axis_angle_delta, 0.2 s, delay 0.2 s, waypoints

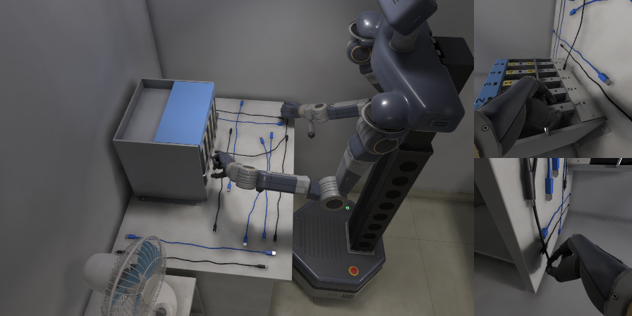R 311 -356 33, 12 -80 -59, 99 13 2, 0, tips 15 36 125, 16 59 127, 7 44 66, -10 42 59, -21 41 53. L 582 125 145, 72 -6 -69, 3 100 -5, 9, tips 15 -30 124, 15 -64 126, 7 -44 74, -10 -40 66, -21 -39 60. Base. Camera 384 950 1234, 9 -63 -77, -99 -11 -2

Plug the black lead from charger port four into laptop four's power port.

right position: 2.7 2.7 2.6; rotation: 0.00 0.01 1.00 5.7; gripper: 0.0; thumb: 0.1 0.7 -0.2; index: 0.1 -0.9 -0.3; middle: 0.0 0.0 0.0; ring: 0.0 0.0 -0.1; little: 0.0 0.0 0.0
left position: 0.0 0.0 0.0; gripper: 0.9; index: 0.0 0.0 0.0; middle: 0.0 0.0 -0.1; ring: 0.0 0.0 0.0; little: 0.0 0.0 0.0
base: 0.0 0.0 0.0
